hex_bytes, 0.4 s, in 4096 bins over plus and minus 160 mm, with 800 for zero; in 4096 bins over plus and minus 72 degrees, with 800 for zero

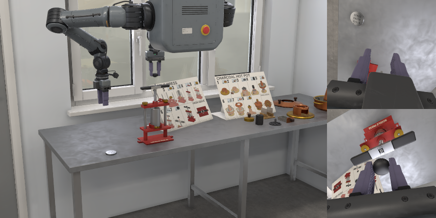R -48 395 2279, -1 100 0, -97 -1 -25, 31. L -314 523 2149, 0 100 0, -56 0 83, 42. Base. Camera 1529, 0 25 97, 100 0 0

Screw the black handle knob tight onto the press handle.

8148068667FF7FE7EECA18008008008008008008DC800800800
